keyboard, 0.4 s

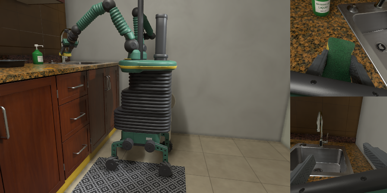R -184 -179 2047, -97 7 24, 20 -32 93, 110. L -671 -9 1581, -58 65 49, 65 1 76, 48. Base. Camera 992, 0 22 98, 100 -1 0

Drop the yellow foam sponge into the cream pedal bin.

L> d12 r1 w4 e1 x2
